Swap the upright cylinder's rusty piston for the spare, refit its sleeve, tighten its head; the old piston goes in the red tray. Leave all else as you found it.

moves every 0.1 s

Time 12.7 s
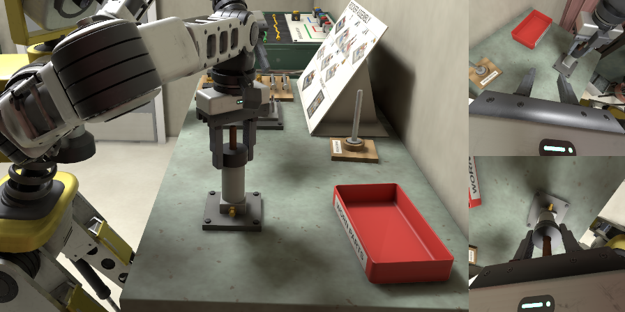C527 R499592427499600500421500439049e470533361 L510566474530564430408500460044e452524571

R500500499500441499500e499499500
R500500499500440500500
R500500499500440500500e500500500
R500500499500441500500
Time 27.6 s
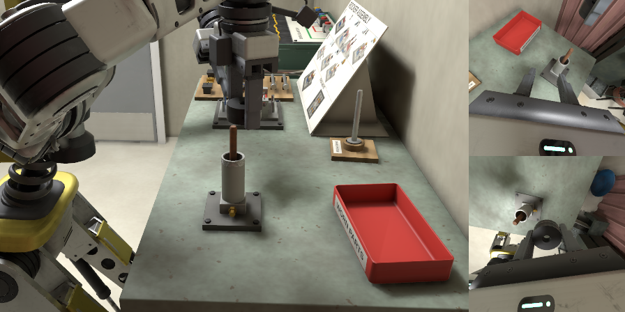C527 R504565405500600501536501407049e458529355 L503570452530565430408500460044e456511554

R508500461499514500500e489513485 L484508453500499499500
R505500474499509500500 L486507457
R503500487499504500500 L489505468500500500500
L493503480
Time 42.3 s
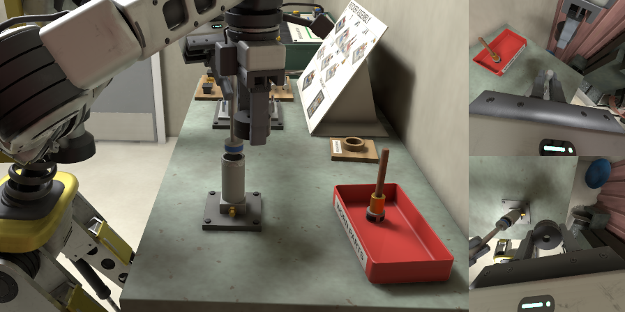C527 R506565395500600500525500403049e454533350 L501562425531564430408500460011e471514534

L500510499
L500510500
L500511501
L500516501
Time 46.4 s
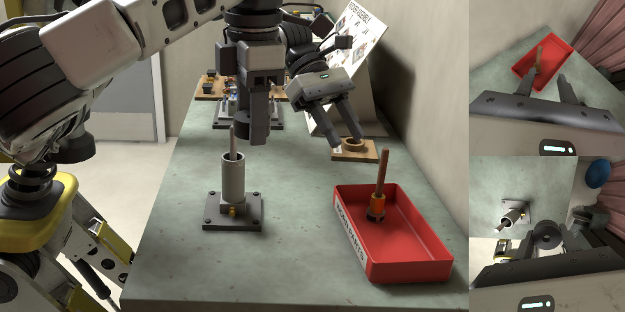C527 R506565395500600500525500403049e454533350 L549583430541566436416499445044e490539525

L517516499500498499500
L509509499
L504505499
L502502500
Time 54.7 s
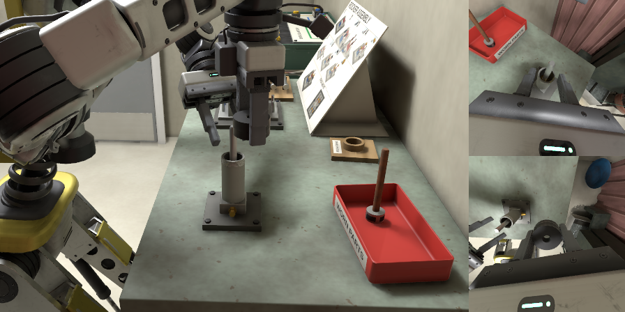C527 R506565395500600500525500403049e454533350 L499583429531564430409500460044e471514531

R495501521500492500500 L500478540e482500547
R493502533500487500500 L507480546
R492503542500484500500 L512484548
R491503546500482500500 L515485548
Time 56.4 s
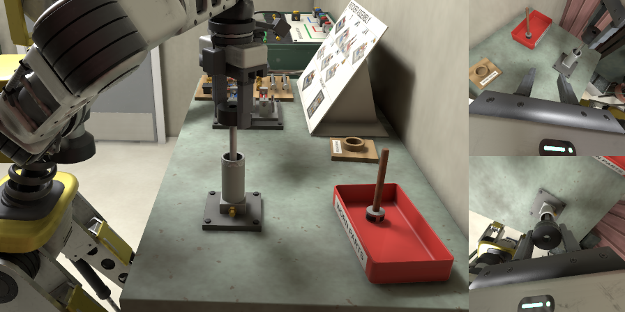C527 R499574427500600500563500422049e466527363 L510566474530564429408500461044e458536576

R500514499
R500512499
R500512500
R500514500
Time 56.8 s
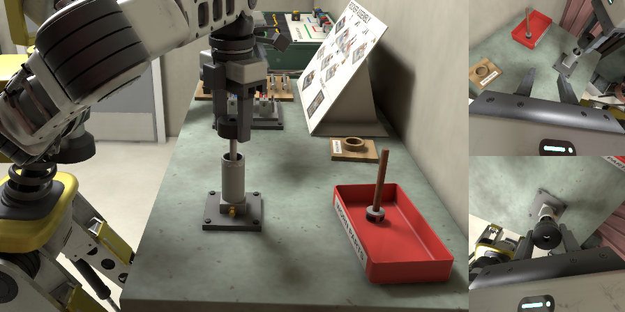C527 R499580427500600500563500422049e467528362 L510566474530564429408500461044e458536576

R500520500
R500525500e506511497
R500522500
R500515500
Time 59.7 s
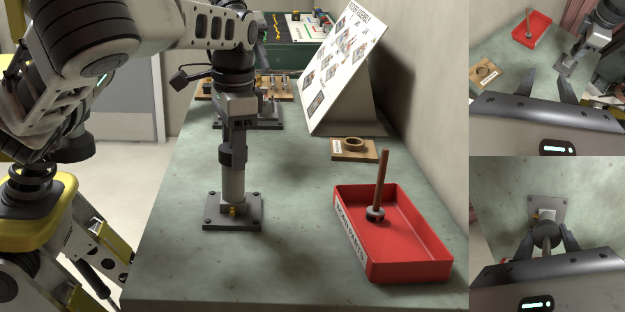C527 R500592427500600500484500599049e465523365 L510566474530564429408500461044e458536576

R498502499500558501500e501502499
R498502499500558501500e500499500
R498502499500558501500e500501499
R498502499500558501500e499499500
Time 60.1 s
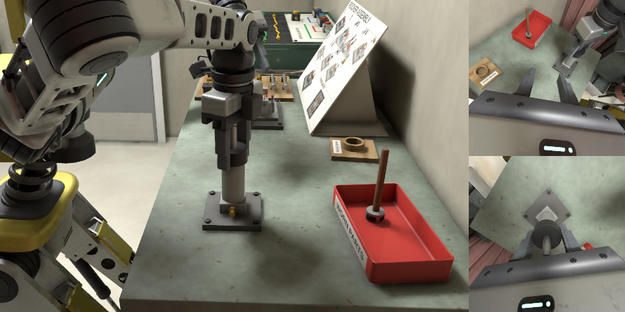C527 R500592427500600500554500584049e465523365 L510566474530564429408500461044e458536576

R498502500500558500500e500501499
R498502500500556500500
R499502500501546500500e497495502
R499502500501533500511
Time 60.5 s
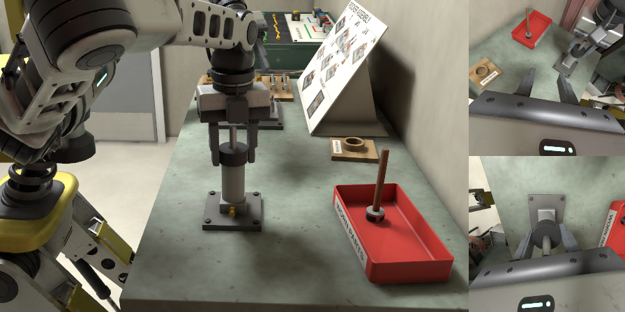C527 R500592427500600500599500513049e464521366 L510566474530564429408500461044e458536576

R499502500501513500500
R500501500500493500500
R500500500500471500500e504509496
R500500500500454500500
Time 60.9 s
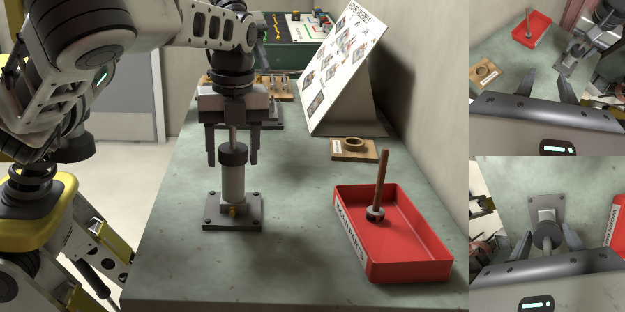C527 R499592427500600500598500519060e464522366 L510566474530564429408500460044e458536576

R500500500500445500500e507514493
R500499500500443500500
R500500500500444500500e507513494
R500500500500444500500
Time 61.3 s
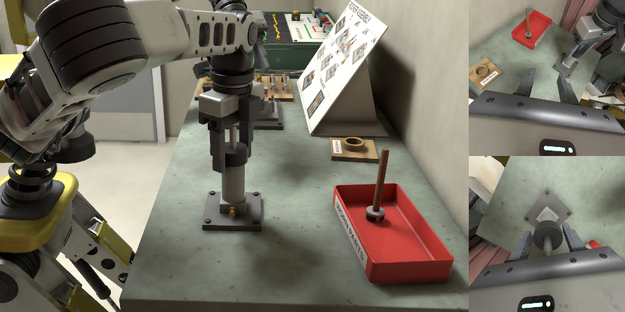C527 R499592427500600500554500584060e467528363 L510566474530564429408500461044e458536576

R500500500500443500500e506512496
R500500500500443500500
R500500500500444500500e505512497
R500499500500444500500
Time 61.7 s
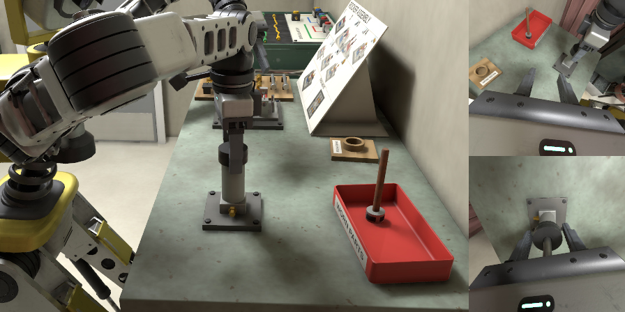C527 R499592427500600500475500597060e469532362 L510566474530564429408500460044e458536576

R500500500500444500500e501502499
R500500500500443500500
R500500500500443500500e499498500
R500500500500444500500
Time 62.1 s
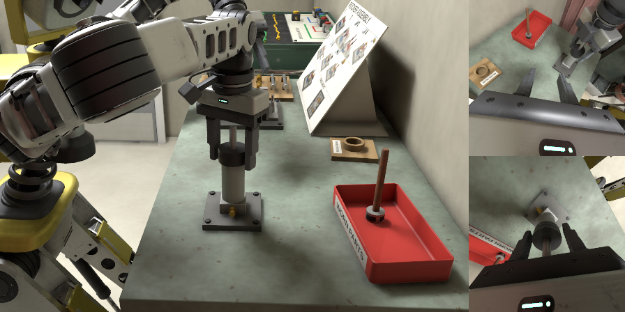C527 R499592427500600500412500547060e470533361 L510566474530564429408500460044e458536576

R500499500500444500500e499499500
R500500500500443500500
R500500500500443500500
R500500500500444501500e500499501
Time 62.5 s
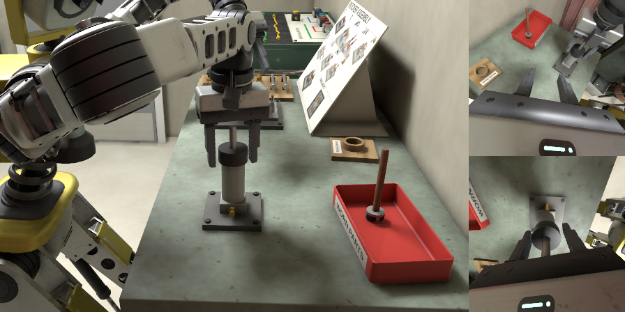C527 R499592427501600500406501467060e470534361 L510566474530564429408500461044e458536576

R500500500500444500500
R500499501500443500500e499498501
R500500500500443500500
R500500500500446500500
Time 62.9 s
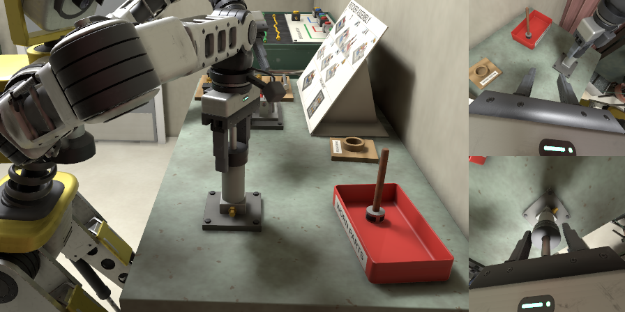C527 R499592427500600500461500408060e469533361 L510566474530564429408500461044e458536576

R500500500500455500500e499497501
R500500500500467500460
R500499500500483500460
R500500499500495500460
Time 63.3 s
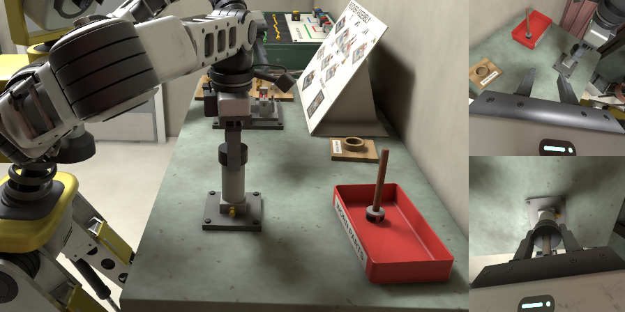C527 R499592427500600501509501400049e469533361 L510566474530564429408500460044e458536576

R500500499500500500490
R500500499499501500490
R500500499499501500490
hold
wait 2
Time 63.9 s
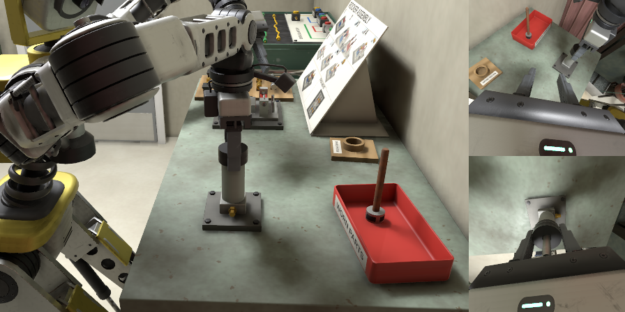C527 R499592427500600500509500400049e469533361 L510566474530564429408500461044e458536576

R500500499500512500500
R500500499500527500500
R500500499500543500500
R500500499500554500500
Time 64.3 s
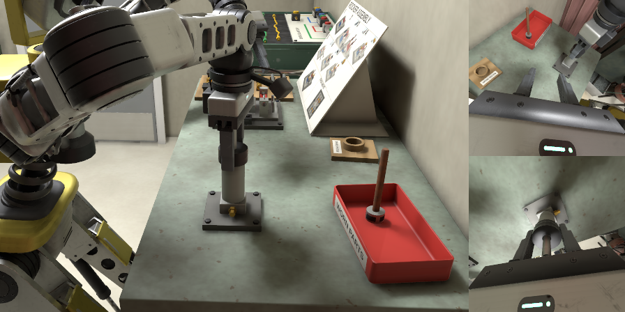C527 R499592427500600500465500406049e468531362 L510566474530564429408500460044e458536576

R500500499500560500500e495488505
R500500499500561500500
R500500498500561500500
R500500498500561500500e493487506
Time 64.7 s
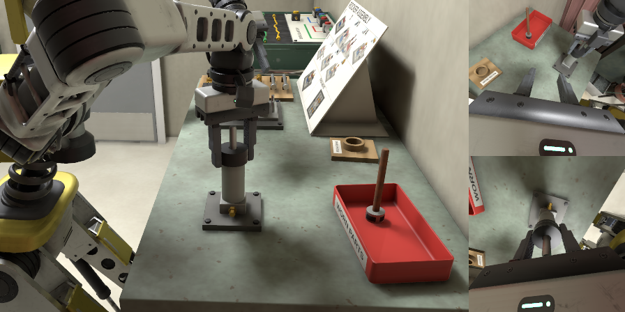C527 R499592427500600500406500467049e466525364 L510566474530564429408500460044e458536576

R500500498500562500500e497495502
R499500498500562500500e498497501
R499500498500561500500e499500499
R499500498500561500500e499500499
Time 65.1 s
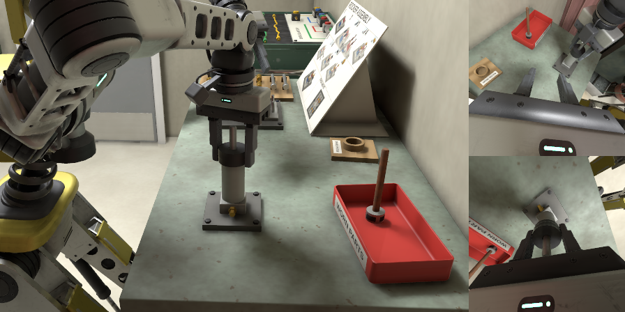C527 R500592427500600500414500551049e465523365 L510566474530564429408500460044e458536576

R499500498500561500500e499501499
R499500498500562500500e500501499
R498500498500562500500e499499500
R498500498500561500500e500501499
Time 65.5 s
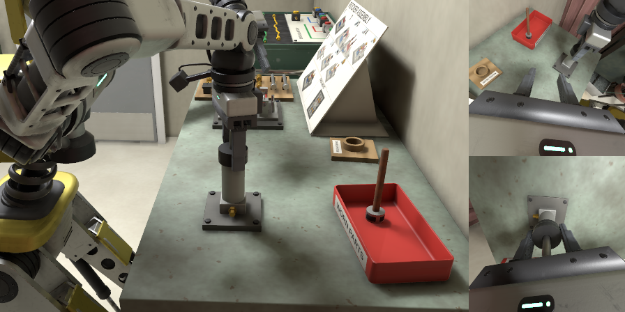C527 R500592427500600500486500599049e465523365 L510566474530564429408500460044e458536576

R498500499500561501500e499500499
R498500499500561501500e500501499
R498500499500561500500e500501499
R498500499501562500500e499500499
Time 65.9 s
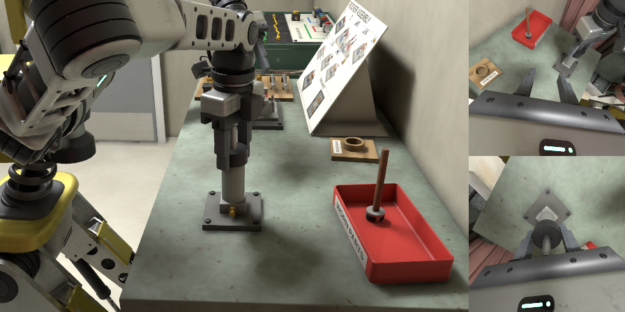C527 R500592427500600500567500574049e465523365 L510566474530564429408500461044e458536576

R498500500501562500500e499501498
R499500500500559500500e499499500
R499500500500549500500
R499500500500535500511
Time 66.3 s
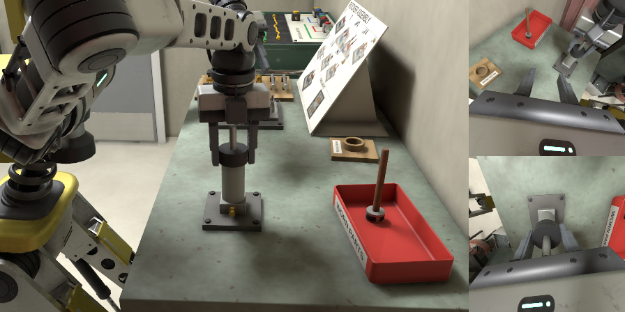C527 R499592427500600500600500507051e464522366 L510566474530564429408500461044e458536576

R499500500500514500500
R500500500500493500500e501504497
R500500500501470500500
R500500500500453500500e507513493
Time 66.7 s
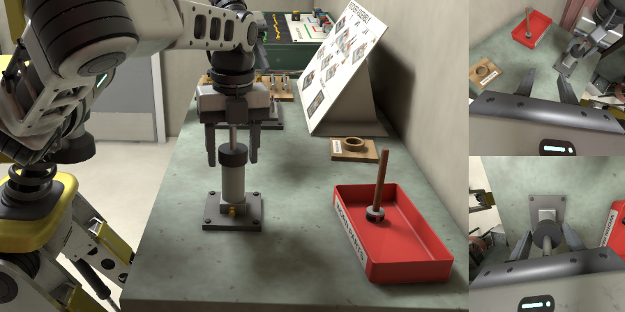C527 R499592427500600500598500519060e464523365 L510566474530564429408500460044e458536576

R500500500500445500500
R500501500500444500500
R500500500500444500500e506513494
R500500500500443500500
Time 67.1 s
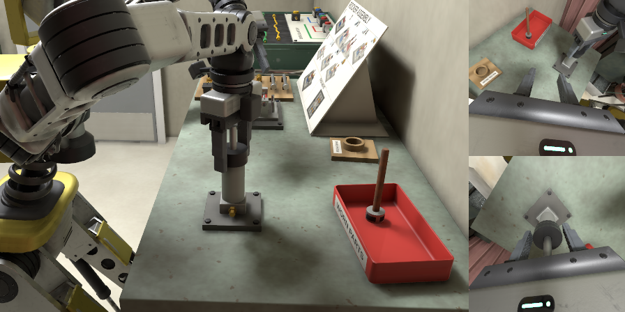C527 R499592427500600500545500589060e467528363 L510566474530564429408500461044e458536576

R500500500500443500500e506513495
R500500500500444500500
R500500500500444500500
R500500500500444500500
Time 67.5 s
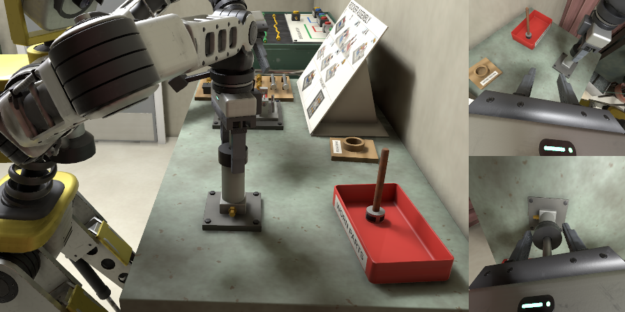C527 R499592427500600500465500594060e469532362 L510566474530564429408500460044e458536576

R500500500500443500500
R500501500500443500500
R500500500500444500500e498497500
R500500500500444500500
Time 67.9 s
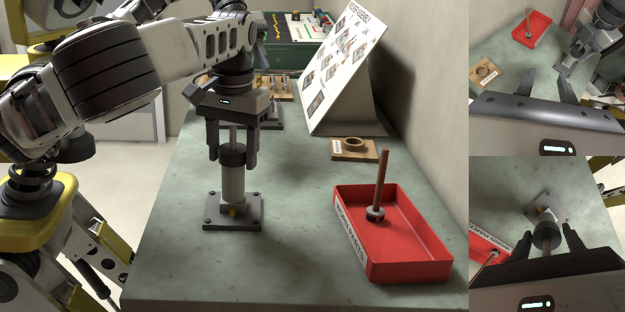C527 R499592427500600500412500547060e470533361 L510566474530564429408500460044e458536576

R500499500500443500500e498497500
R500500500500443501500
R500500500500444500500e500500500
R500501500500444500500
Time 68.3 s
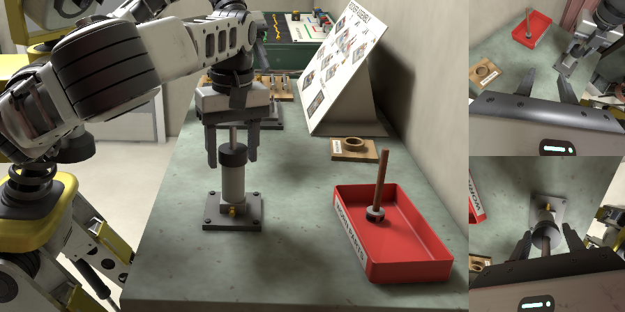C527 R499592427500600500409500458060e470533361 L510566474530564429408500460044e458536576

R500500500500443500500
R500500500500443500500e499499500
R501500500500444500500
R500500500500446500500e499499500
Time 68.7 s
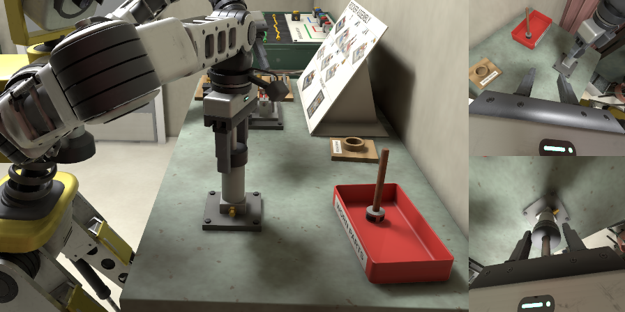C527 R499592427500600500470500405060e470533361 L510566474530564429408500461044e458536576

R500500500500455500500e499497501
R500500500500467500460
R500500500500483500460
R500500500500497500460
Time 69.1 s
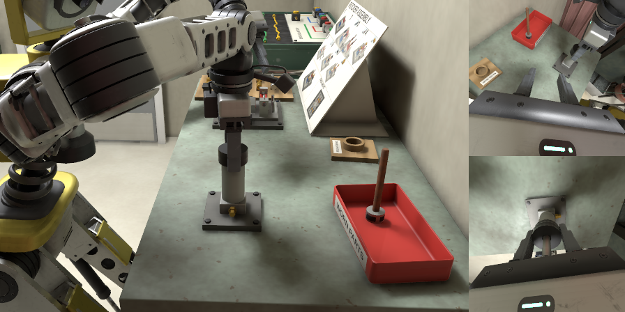C527 R499592427501600501509500400049e469533361 L510566474530564429408500460044e458536576

R500500499500512500490
R500500499500526500490
R500500499500542500490
R500500499500554501500e496491504
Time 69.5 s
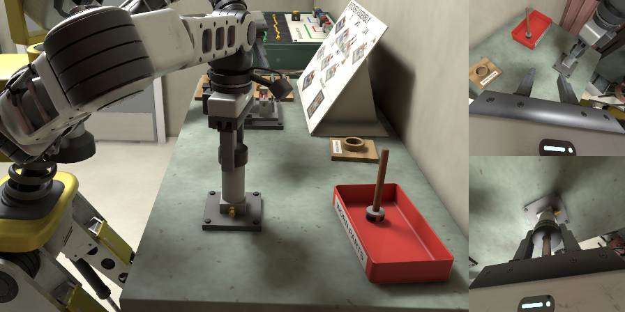C527 R499592427501600500465500406049e468530362 L510566474530564429408500460044e458536576

R500500499500560501500
R500500499500561500500
R500500498500561500500e493487505
R500500498500561500500
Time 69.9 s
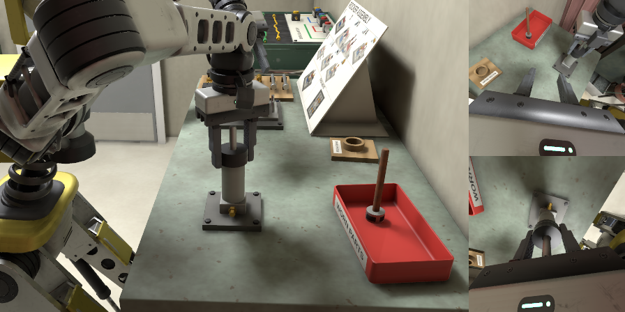C527 R499592427500600500410500456049e466525364 L510566474530564429408500460044e458536576

R500500498500562500500e496492504
R499500498500562500500e498497501
R499500498500561500500e500501499
R499500498500561501500e499499500
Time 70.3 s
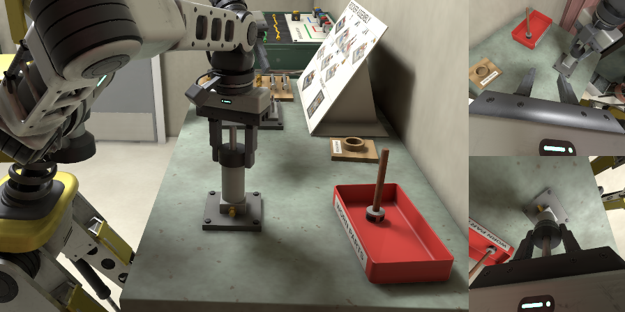C527 R500592427500600500414500551049e465523365 L510566474530564429408500460044e458536576

R499500498500562501500e500501499
R499500498500562501500e498498500
R498500498500561501500e499500499
R498500499500561501500e499500499
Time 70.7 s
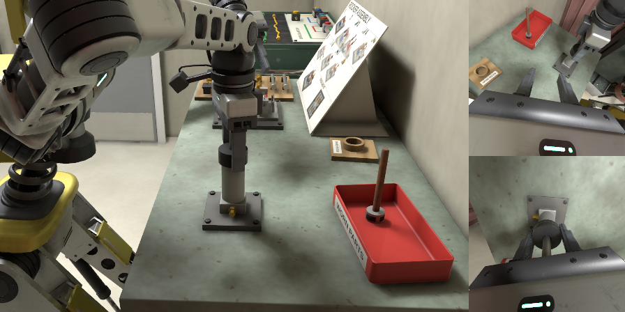C527 R500592427500600500475500597049e465523365 L510566474530564429408500461044e458536576

R498500499500561500500e500501499
R498500499500561500500e500502498
R498500499500561500500e499500499
R498500499501562500500e499501498
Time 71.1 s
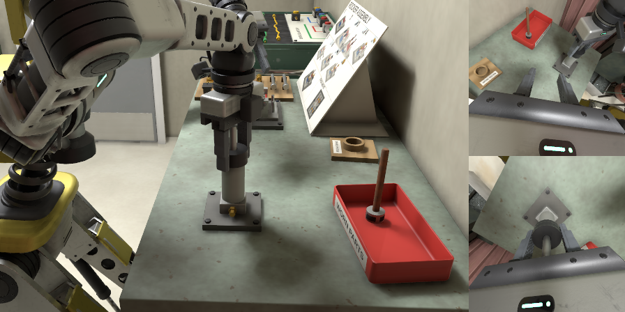C527 R500592427500600500558500581049e465523365 L510566474530564429408500461044e458536576

R498500499501562500500e498498500
R499500500501559500500
R499500500501549500500e494490505
R499500500500536500511
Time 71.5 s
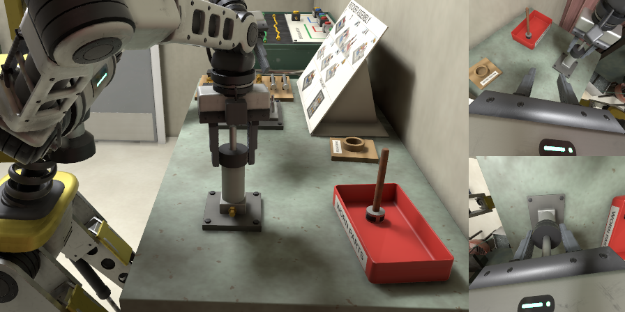C527 R500592427500600500600500507049e463520367 L510566474530564429408500461044e458536576

R499500500500519500500
hold
hold
hold
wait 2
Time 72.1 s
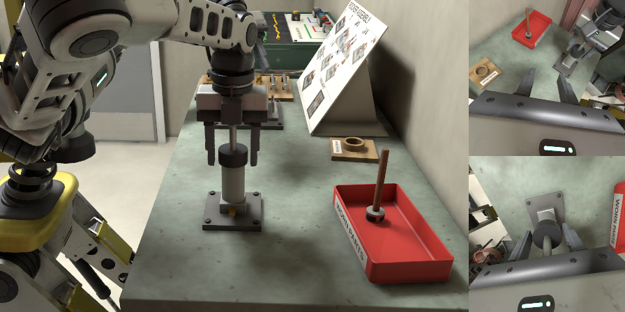C527 R499592427500600500600500497060e463519368 L510566474530564429408500461044e458536576

R500500500500494500500
R500500500500486500500
R500500500500469500500e505510494
R500500500500453500500
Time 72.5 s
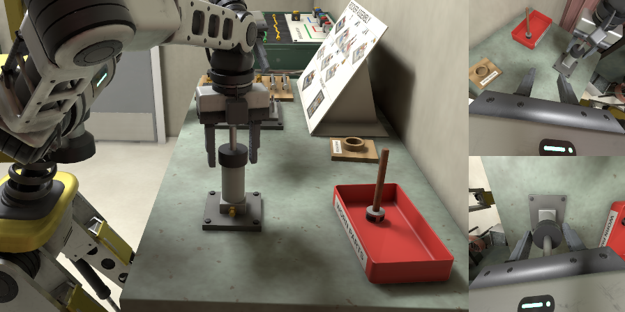C527 R499592427500600500596500529060e464521367 L510566474530564429408500460044e458536576

R500500500500445500500
R500500500500444500500e507515493
R500500500500444500500
R500501499500444500500
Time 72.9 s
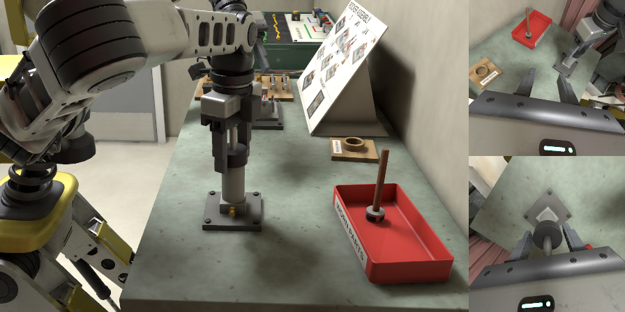C527 R499592427500600500544500590060e466527364 L510566474530564429408500460044e458536576

R500500500500443500500e506512495
R500500500500443500500
R501500500500444500500e507513496
R500500500500444500500
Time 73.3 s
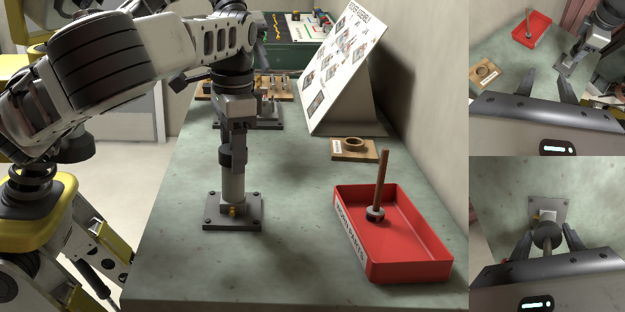C527 R499592427500600500464500593060e469531362 L510566474530564429408500461044e458536576

R500500500500444500500
R500500500500443500500e500502499
R500500500500443500500
R500500500500444500500e499498500
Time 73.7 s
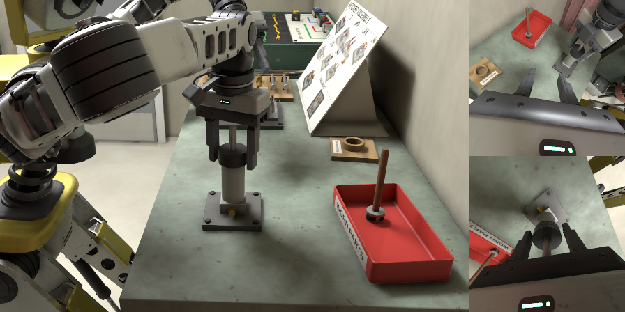C527 R499592427500600500407500537060e469533361 L510566474530564429408500460044e458536576

R500500500500444500500
R500500501500443500500e500499501
R500501500500443500500
R500500500500444500500
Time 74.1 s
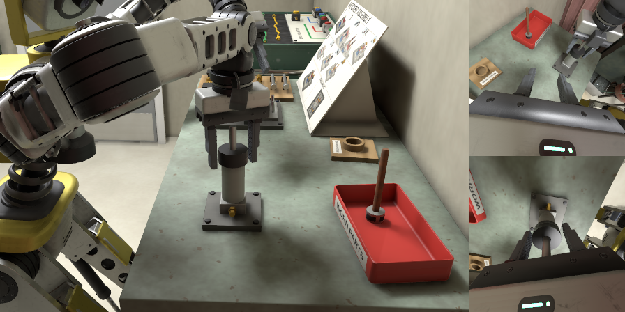C527 R499592427501600500410500456060e469533361 L510566474530564429408500460044e458536576

R500500500500444500500e499498501
R500500500500443500500
R500499500500443500500e500499501
R500500499499446500500
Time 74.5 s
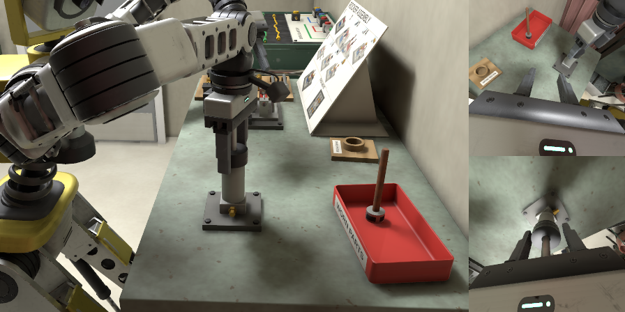C527 R499592427500600500471500404060e469533361 L510566474530564429408500461044e458536576

R500500500500455500500
R499500501500467500460
R500500500500483500460
R500500499499497500490
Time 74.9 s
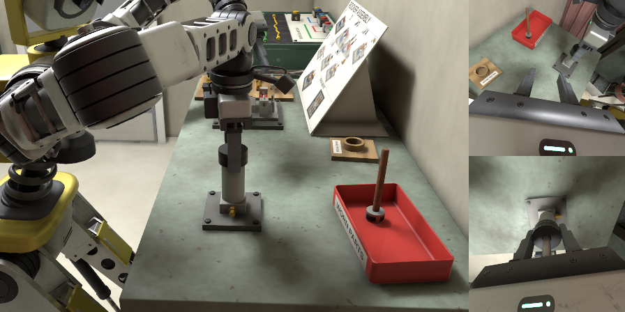C527 R499592427500600501510501401049e470535361 L510566474530564429408500460044e458536576

R500500499499512500490
R500500499500525500490
R500500499500539500500
R500500499500551500500e496490503
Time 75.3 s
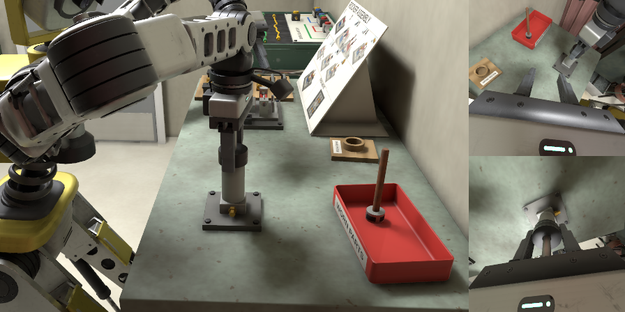C527 R499592427500600500469500405049e469532361 L510566474530564429408500460044e458536576

R500500499500557500500
R500500499500558500500
R500500498500558500500e494489504
R500500498500558500500
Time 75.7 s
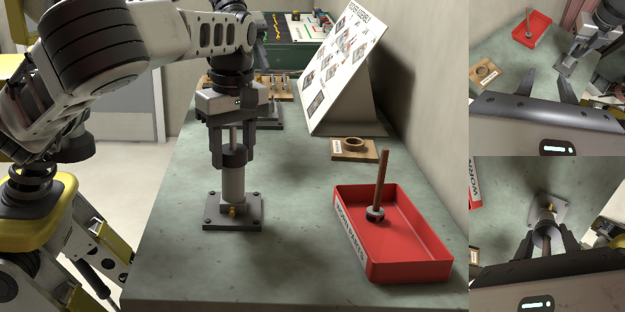C527 R499592427500600500409500459049e467527363 L510566474530564429408500460044e458536576

R500500498500558500500
R499500498500558500500e493488505
R499500498500559500500e498497501
R499500498500559500500e498498500
